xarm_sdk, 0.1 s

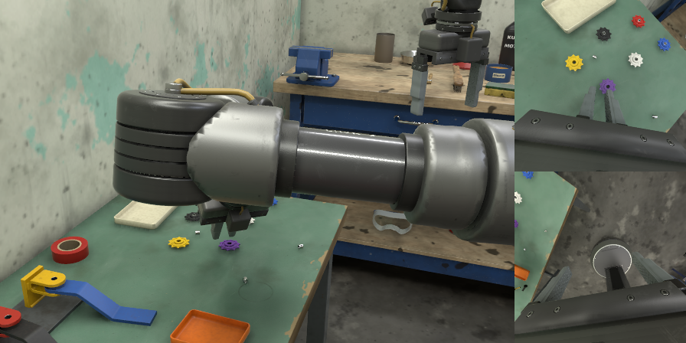R 455 47 267, 0 0 -100, 0 -100 0, 110. L 566 407 52, 56 -6 -83, -11 -99 0, 18. Camera -227 740 523, 82 -41 -39, -44 -90 1
right.set_servo_cartesian([454.6, 47.3, 266.6, 180.0, 0.1, 0.0])
right.set_gripper_position(850)
left.set_servo_cartesian([565.8, 406.7, 52.2, -179.9, -34.0, -6.5])
left.set_gripper_position(139)

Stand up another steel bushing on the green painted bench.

right.set_servo_cartesian([454.8, 46.8, 266.5, 180.0, 0.0, 0.0])
left.set_servo_cartesian([514.5, 407.5, 46.3, -180.2, -39.6, -10.9])
